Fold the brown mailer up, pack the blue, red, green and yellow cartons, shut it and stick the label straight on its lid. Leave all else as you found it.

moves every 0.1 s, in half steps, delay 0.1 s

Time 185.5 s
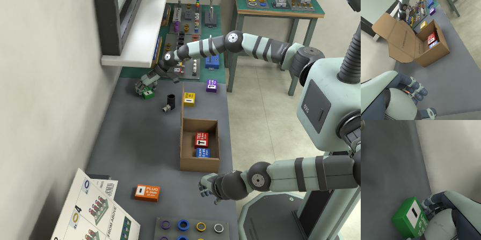C541 R466730565477596518416490447050t512505604i518568605m503569605r490569602e562659558 L529702396500600500546500411024t513479604i517442605m504442605r490442602e600622357

Rt501502501m500495500r500495500
Ri500500501m500501500r499500500
Rt501507500i500496500m500500499r500499500
Rt502512499i500493499m500499499
Rt502515499i500493499m500497499
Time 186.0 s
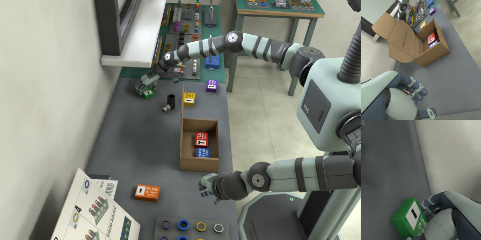C541 R466730565477596518416490447048t511506604i518566606m503567605r489567602e562659558 L529702396500600500546500411024t513479604i517442605m504442605r490442602e600622357

Rr500498500
Ri500494500m500496500
hold
Ri500494499
R504496498r500497499
R506472499
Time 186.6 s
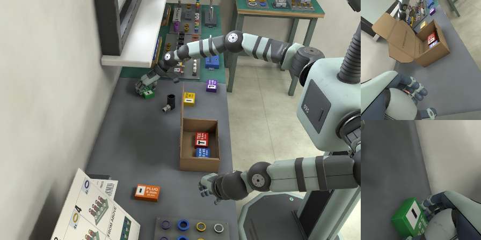C541 R466730565477596518416490447046t512507604i518565606m503566605r489567602e562659558 L529702396500600500546500411024t513479604i517442605m504442605r490442602e600622357

R514442500
R536426500e541440545
R563428499502500500500t499514499e559446561
R575434495e568450560
R578440489e570460552
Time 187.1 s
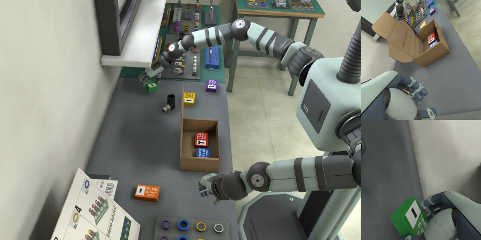C541 R473718565477596518416489448045t513507604i518565605m503566605r489566602e570648568 L529702396500600500546500411024t513479604i517442605m504442605r490442602e600622357

R583450475496502496500e571476548
R589462458493504491500
R594476438491506489500
R595490424489510487500
R596496418487510486500
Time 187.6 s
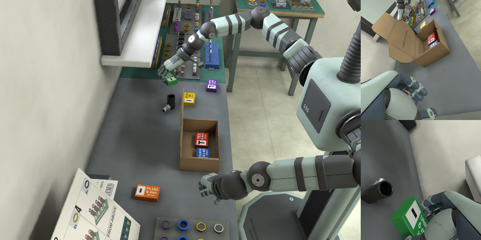C541 R496707556481597515414491450045t512508604i518565605m503566605r489566602e589643581 L529702396500600500546500411024t513479604i517442605m504442605r490442602e600622357

R594498416487510486500t498513499
R594500414487510486500
R591498412487510486500
R578498402493512491500
R561498392497516494500
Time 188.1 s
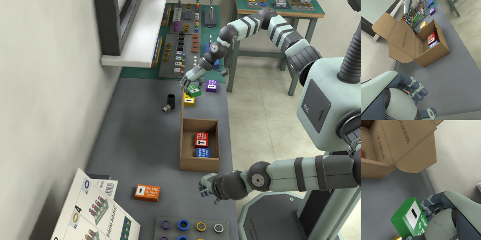C541 R521706534494600505409497459045t511508604i518565605m503566605r489566602e597645585 L529702396500600500546500411024t513479604i517442605m504442605r490442602e600622357

R537500386502520498500e406418425
R517500383506522503500e384412386
R505502386507520505500e382416350
R498500391509520505500e399426325
R496500391509522505500e421444308
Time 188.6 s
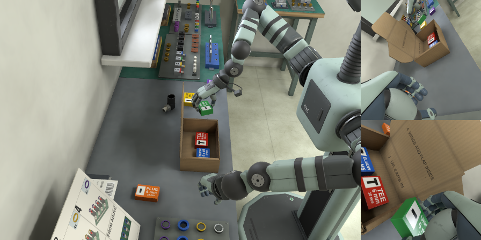C541 R529707505495599510403498476045t511508604i518565605m503566605r489566602e573625561 L529702396500600500546500411024t513479604i517442605m504442605r490442602e600622357

R495502385511524507500e443466294
R494502378513524510500e467488293
R494502377513524510500e502494293
R495510383513524508500e535498303
R497530417509516507500e536514347
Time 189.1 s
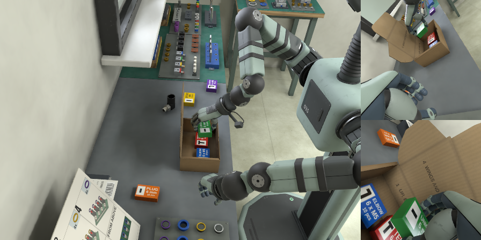C541 R527707475492597523400493497045t511508604i518565605m503566605r489566602e562616508 L529702395500600500546500411024t513479604i517442605m504442605r490442602e600622357

R501548456506508505500
R501538488
R500514500
hold
hold
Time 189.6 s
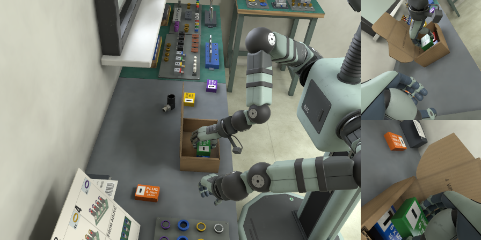C541 R526715463491595528401489505045t511508604i518565605m503566605r489566602e566621485 L529702396500600500546500411024t513479604i517442605m504442605r490442602e600622357

hold
hold
R502498504
R501498506
hold
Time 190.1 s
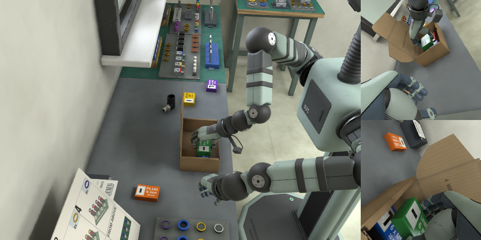C541 R526714463491595528401489504045t511508604i518565605m503566605r489566602e566621486 L529702395500600500546500411024t513479604i517442605m504442605r490442602e600622357

hold
hold
R502518500t501513499m501496499r501498500
R502536498
R502538498
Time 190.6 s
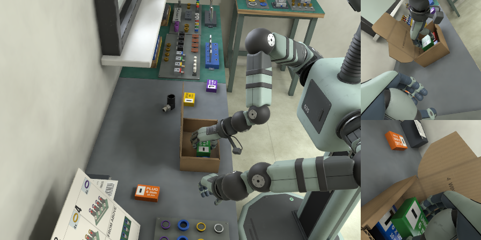C541 R526717463491595528401489504045t511508604i518565605m504566605r489566602e566622485 L529702395500600500546500411024t513479604i517442605m504442605r490442602e600622357

R500532500
R502526502
R504518502
R502508502
hold
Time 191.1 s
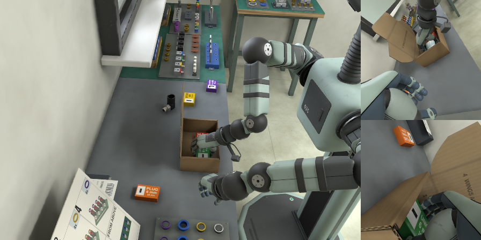C541 R526724463491595529401489504045t511508604i518565605m504566605r490567602e564627482 L529702395500600500546500411024t513479604i517442605m504442605r490442602e600622357

hold
hold
R502498502
hold
R502500502
hold
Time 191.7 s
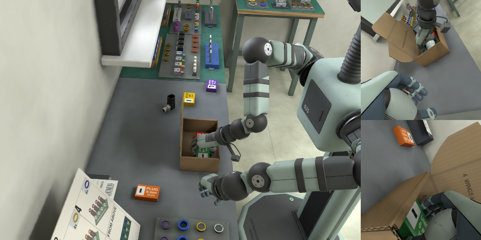C541 R526724462491595528401489505045t511508604i518565605m504566605r490567602e564627482 L529702395500600500546500411024t513479604i517442605m504442605r490442602e600622357

R502498502
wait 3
Rt501509500i500496500m500497500r500499500
Rt500503500i500499500m500499500
Rt500499500i500501500m500501500r500501500
hold
Rt500499500i500501500m500501500r500501500
Ri500501500m500501500r500502500
Rt500497500i500503500m500503500r500504500
Rt500493500i500509500m500509500r500509500
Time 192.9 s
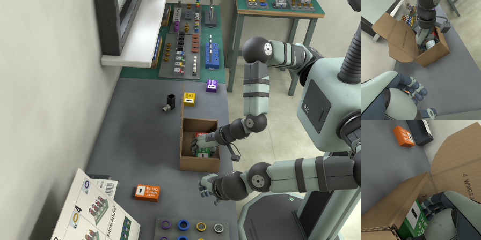C541 R526724463491595528401489504049t511505604i518567605m504567605r490568602e564627482 L529702395500600500546500411024t513479604i517442605m504442605r490442602e600622357

Rt501495500
Rt501498500
Rt501501500
Rt501502500m499501500
hold
Rt500501500
hold
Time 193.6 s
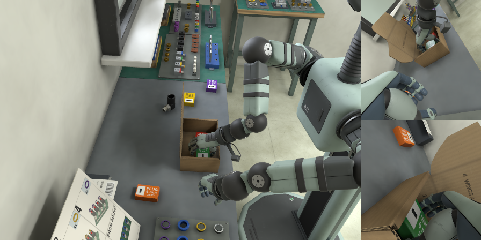C541 R526724463491595528401489504062t513502604i518576605m503576605r490577602e564627482 L529702395500600500546500411024t513479604i517442605m504442605r490442602e600622357

R502492502 L509498495
R502464502 L536498464
R506434505498498500500 L566496431
R518420516492492497500 L582496417
R529424531487482492500 L584496417
R538446551479472488500 L580498421498498500500
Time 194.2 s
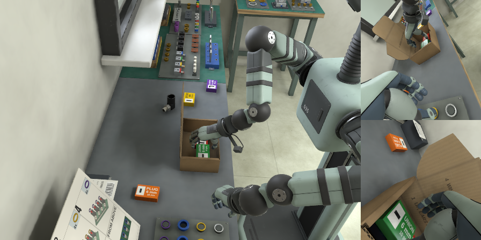C541 R527712463491596526401490502062t513502604i518576605m503576605r490577602e567618488 L541702383500600501546501411024t513479604i517442605m504442605r490442602e613622350

R547466562473466487500 L571498430
R553478564472462485500 L543498459
R550482558473464487500 L516498486
R530490536483480492500e509518616
R511496511494494497500
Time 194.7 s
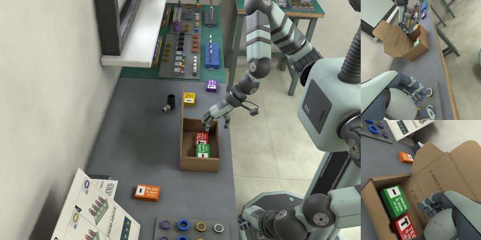C541 R539703477498600502404499473062t513502604i518576605m503576605r490577602e569608530 L555702369500600500546500411024t513479604i517442605m504442605r490442602e628624345

hold
hold
hold
hold
R501500506 L503496506
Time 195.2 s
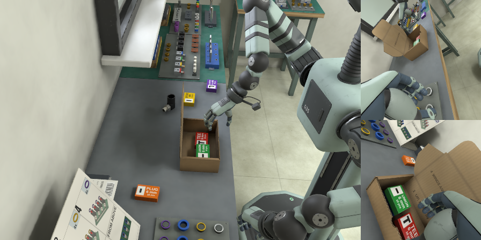C541 R541703478500600500405500470062t513502604i518576605m503576605r490577602e569609535 L555702368500600500546500411024t513479604i517442605m504442605r490442602e627623346

R499500506 L503496506
hold
L502498502
hold
hold
B499500498
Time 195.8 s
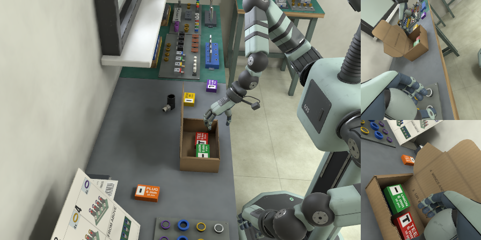C541 R540703478500600500405500470062t513502604i518576605m503576605r490577602e569610536 L555702369500600500546500411024t513479604i517442605m504442605r490442602e628623346

B497500487
B493499470
B489498453
B486498441
B485499437
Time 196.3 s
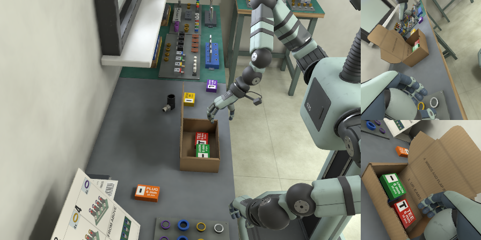C541 R545703490500600500402500480062t513502604i518576605m503576605r490577602e578610542 L548702380500600500537500407024t513479604i517442605m504442605r490442602e621623348

B486499440
B488499449
B492499464
B496499482
hold
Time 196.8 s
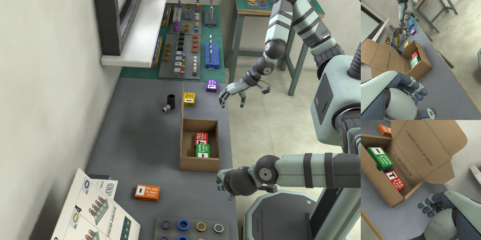C541 R558703509499600500400499498062t513502604i518576605m503576605r490577602e601610556 L541701400500600500520500402024t513479604i517442605m504442605r490442602e604623357

hold
hold
hold
hold
hold
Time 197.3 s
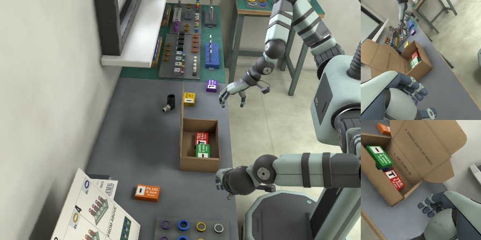C541 R558703509500600500400500498062t513502604i518576605m503576605r490577602e602610556 L541702400500600500520500402024t513479604i517442605m504442605r490442602e604623358

hold
R470504533500502500500i500501500m500501500r500501500
R440508566500504500500t500498500i500503500m500503500r500502500
R428512584500506500500
R428512584500506500500r500502500
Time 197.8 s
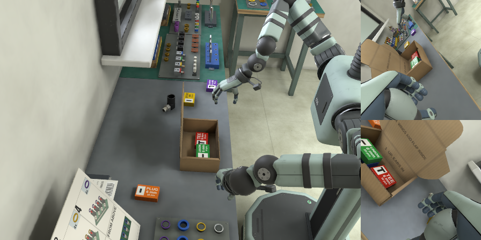C541 R549704518500600500400500500064t512501604i518577605m503578605r490578602e603613562 L541702400500600500520500402024t513479604i517442605m504442605r490442602e604623358

R428510582500506500500
R429508578500506502500
R429508578500506502500
R428512580500506500500e486534513
R429516578e479536506
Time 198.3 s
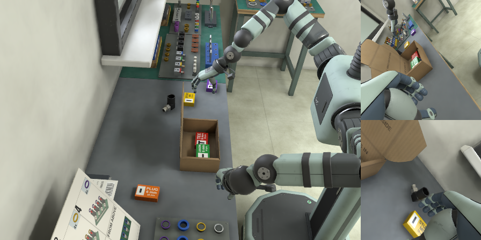C541 R530707539500600500400500506066t512500604i518578605m503579605r490579602e604622571 L541701401500600500520500402024t513479604i517442605m504442605r490442602e604623357

R433524571502504502500e474536499
R454542549502504502500
R477556528
R493538511
R500512502
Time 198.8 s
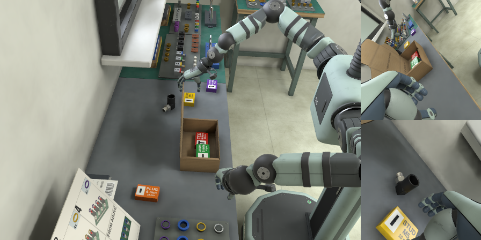C541 R517718553500600500400500508066t512500604i518578605m503579605r490579602e598632572 L541702401500600500520500402024t513479604i517442605m504442605r490442602e604623357

hold
hold
hold
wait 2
R500498498
hold
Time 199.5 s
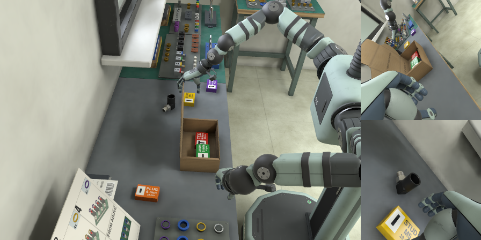C541 R517718553500600500400500508066t512500604i518578605m503579605r490579602e598633572 L541702401500600500520500402024t513479604i517442605m504442605r490442602e604623357

hold
hold
R504518502t500501500i499499500m500499500r500499500
R504538504500502500500
R504544504
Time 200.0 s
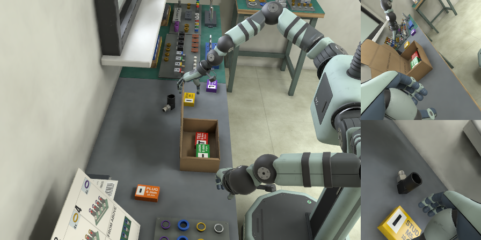C541 R517721553500600500400500509066t512500604i518578605m503579605r490579602e597633571 L541701401500600500520500402024t513479604i517442605m504442605r490442602e604623357

R502536502
R502534500
R502530500
R502518500
hold
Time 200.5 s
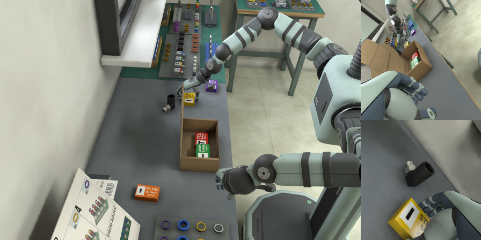C541 R517730553500600500400500509065t513501604i517578605m503578605r490579602e594639571 L541701401500600500520500402024t513479604i517442605m504442605r490442602e604623357

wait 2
Rt500504500i500496500m500496500r500496500
Rt500505500i500495500m500495500r500495500
Rt500505500i500495500m500495500r500495500
Rt500505500i500495500m500495500r500495500
Rt500505500i500495500m500495500r500495500
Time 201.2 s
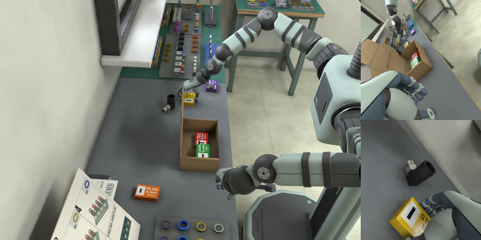C541 R517731553500600500400500509056t513505604i517573605m503574605r490574602e594639571 L541701401500600500520500402024t513479604i517442605m504442605r490442602e604623357

Rt500505500i500495500m500495500r500495500
Rt500505500i500495500m500495500r500495500
Rt500499500i501500500m500495500r500495500
Rt500501500i501500500m501500500r500495500
Rt500507500i500498500m501500500r499500500
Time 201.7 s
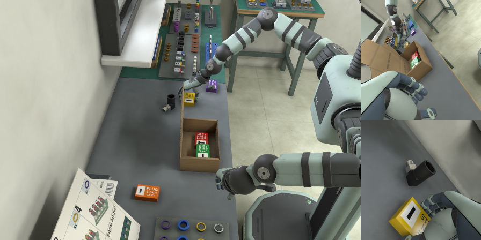C541 R517730553500600500400500509047t513508604i517568605m503568605r490568602e594639571 L541702401500600500520500402024t513479604i517442605m504442605r490442602e604623357

Rt500513499i500495499m500500499r499500500
Rt500513499i500494499m500497499r500498500
hold
Rt500511499i500492500m500495500
hold
Rt500512499
hold
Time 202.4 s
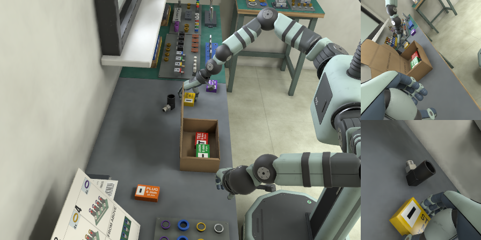C541 R517730553500600500400500509045t513510605i518567605m503567605r489567602e594639571 L541701401500600500520500402024t513479604i517442605m504442605r490442602e604623357

R502480500
R504448500
R504420500
R504410498e522460503
R508416487
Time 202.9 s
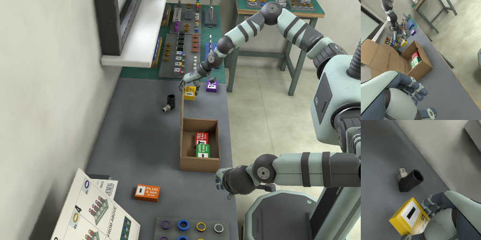C541 R517719553500600500400500509045t513509605i518567605m503567605r489567602e597634571 L541701401500600500520500402024t513479604i517442605m504442605r490442602e604623357

R516426464
R525446436500498500500
R536474412
R540494396500498500500
R539502390500498500500
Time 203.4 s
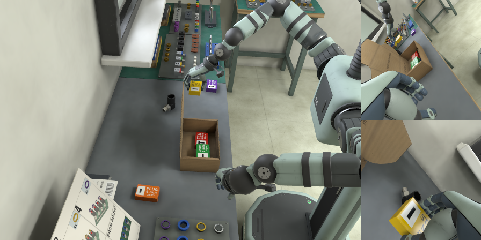C541 R523705538500600500400500508045t513509605i518567605m503567605r489567602e600624568 L541701401500600500520500402024t513479604i517442605m504442605r490442602e604623358

R533504389500498500500
R525504388498496498500e459492433
R515502389e456498425
R505502386e456500412
R497504387500498500500e459506405
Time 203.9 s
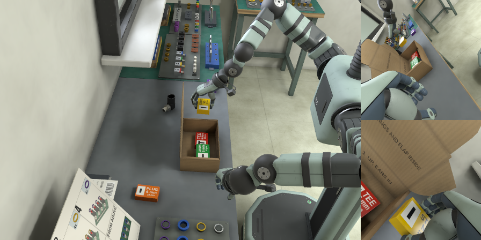C541 R529706508500600500400500506045t513509605i518567605m503567605r489567602e591619552 L541701401500600500520500402024t513479604i517442605m504442605r490442602e604623358

R491506388
R492520411
R496540449500498502500
R500542482
R500522498
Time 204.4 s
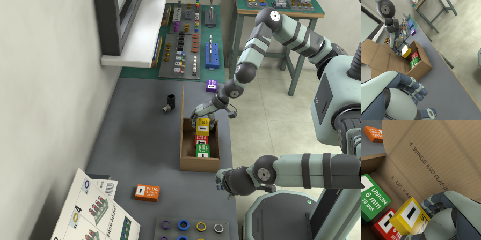C541 R526712485500600501400500505045t513509605i518567605m503567605r489567602e582623530 L541702400500600500520500402024t513479604i517442605m504442605r490442602e604623358

hold
hold
hold
R502518500
R502536500
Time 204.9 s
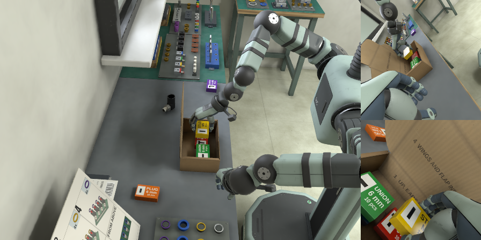C541 R526714485499600500400499505045t513509605i518567605m503567605r489567602e581625529 L541701401500600500520500402024t513479604i517442605m504442605r490442602e604623358

R502540500
R502534500
R504526500
R504518500
R502508502
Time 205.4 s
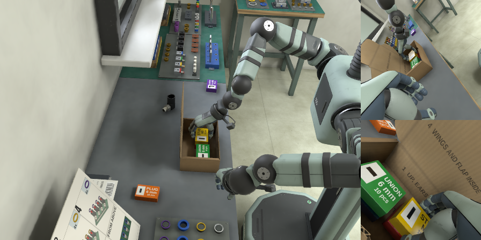C541 R526724485500600500400500505045t513509605i518567605m503567605r489567602e579631527 L541702401500600500520500402024t513479604i517442605m504442605r490442602e604623358

hold
hold
hold
R502498502500500500500
hold
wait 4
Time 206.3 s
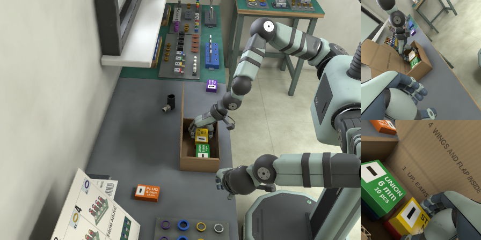C541 R526724485499600500400499505046t513509605i517567605m503567605r489567602e578631527 L541702401500600500520500402024t513479604i517442605m504442605r490442602e604623358

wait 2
Rt499509499i499495499m500498499
Rt500503500i500499500m500499500r500499500
Rt500499500i500501500m500501500r500501500
hold
Rt500499500i500501500m500501500r500502500
Ri500501500m500501500
Rt500497500i500504500m500504500r500504500
Rt500493500i500507500m500508500r500508500
Ri500507500m500508500r500508500
R502498500t500496500i500505500
hold
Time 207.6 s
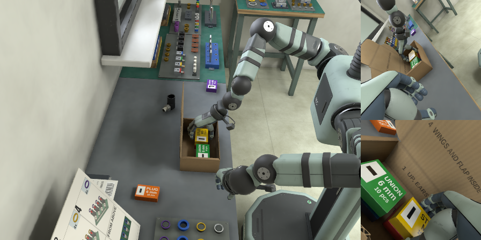C541 R526724485499600500400499505062t513501605i518575606m503576605r489576603e578631527 L541702401500600500520500402024t513479604i517442605m504442605r490442602e604623358

Rt499501500
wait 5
R504498502
hold
hold
R502494502t500499500i500501500 L501498508r500501500
R502466504498500498500t500503500i500497500m500496500r500497500 L497500546499504506500t500497500i500504500m500503500r500505500
R504434504t500507500i500494500m500493500r500493500 L490502585499508512500t500496500i500505500m500504500r500506500
R503416506494498501500t500510500i500490500m500490500r500490500 L488502607500510514500m500504500r500506500
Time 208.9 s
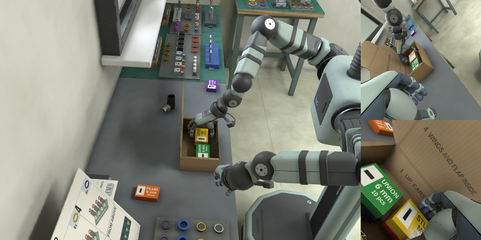C541 R526719485500600500400500505061t512502605i518576606m503575605r489576602e579629528 L539702407498600500518500402022t513478604i517444605m504443605r490444603e603623358

R503410508487498507500t500511500i500489500m500489500r500489500 L487502609500510514500t500497500i500505500m500505500r500506500
R501406510475496511500t500511500i500489500m500489500r500489500 L485504609500510516500t500497500i500505500m500504500r500506500
R500404514464494516500t500509500i500495500m500495500r500495500 L487504609500510516500t500497500i500505500m500505500r500506500
R500406516457492521500t500503500i500495500m500495500r500496500e545494612 L487504609500510514500t500497500i500505500m500505500r500506499
R500408516455492523500t500503500e546512610 L488504601500510514500t500497500i500505500m500505500r500505499
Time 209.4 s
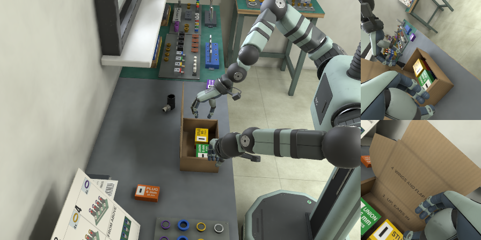C541 R526695486491597479400491502032t512517605i518562606m503562606r489562603e588617543 L535703435484599500508501400010t513474604i517451605m504450605r490453603e589619370

R500410514455492521500t501505499i500494499m500496499 L493502564t500497500i500506500m500505500
R498410514455492521500t500501500i500499500m500499500 L499498522502502504500t500496500m499505500r500502500
R497410512455492521500 Lt500496500m500504500
R489414511457492521500t500499500 L502498496t500496500m500503500
R461432510466494516500 Lt500496501
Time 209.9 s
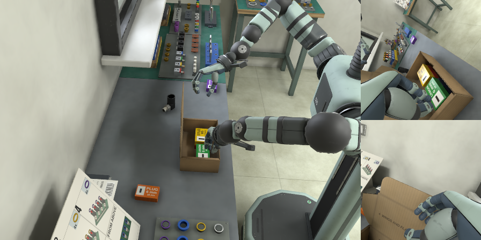C541 R524671489476577441404472502027t513519605i518559606m503559605r489561603e601622568 L533703447479598501504502400000t513469604i517458606m503457605r490458602e582618378

R434452511479496510500 Lt500496500
R449476504489498505500 Lt500495500
Lt501490496i500507497m500503498
Lt502480491i499513495m500506497
Lt501487494i499509496m500504498
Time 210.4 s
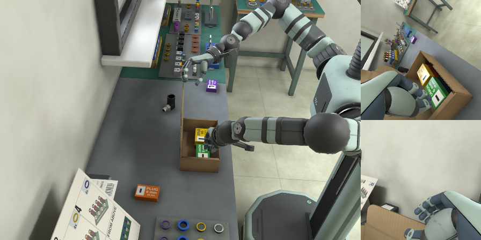C541 R514662490473566430406466504027t513519604i518559606m503559605r489561603e601627571 L532704446479598501504502400000t513465604i518458606m504459605r490458602e582618378

Lt501494498i499505498m500501500
Lt501501500i498501499m500499500
R500500500 L500500498i499500500
R500500498 L498502496t501498499i501500500
Li501500500m500501500
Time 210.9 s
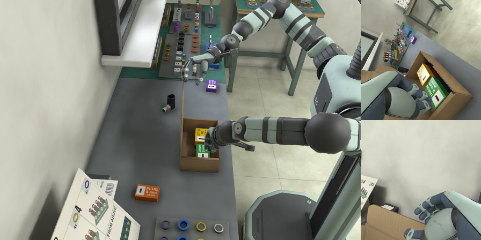C541 R514662490473566430406466504027t513519604i518559606m503559605r489561603e601627571 L532704446479598501504502400000t512466604i517459605m503459605r490458602e582618378

hold
hold
R482500482 L504520500
R464504466 L506540501
R470520466 L504544498
